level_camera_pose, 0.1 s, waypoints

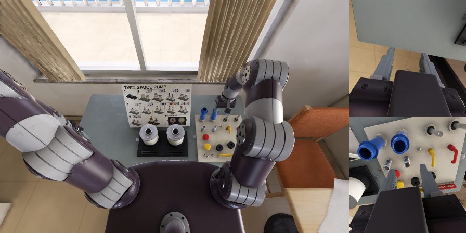R 274 686 459, 1 100 -1, 100 -1 -1, 50. L -465 647 264, 1 100 -1, 100 -1 2, 54. Base. Head 0 58. Camera 862, 0 85 53, 100 0 0
R569672365501600499600499499050 L384662316501600499600499502054 B500500500 E500500

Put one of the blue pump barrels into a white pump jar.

R554674376500600500600500500050 L384662316501600500600499502054 B500499500 E499500
